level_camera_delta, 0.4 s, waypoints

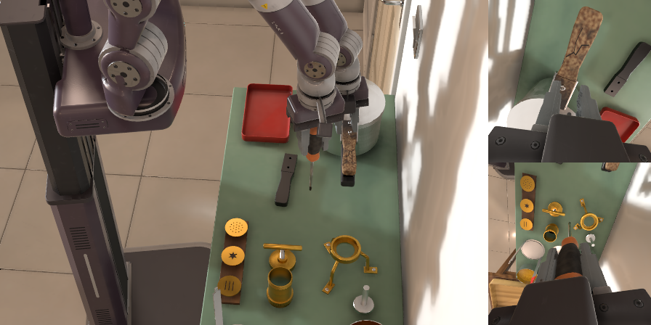R 106 1156 1030, 0 100 0, 96 0 29, 30. L 202 1352 1260, 9 99 -5, -99 9 -8, 25. Base. Camera 1534, -2 76 65, 100 2 0

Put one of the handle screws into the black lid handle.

R500500500500500500491 L509499492506519511497 B500500500
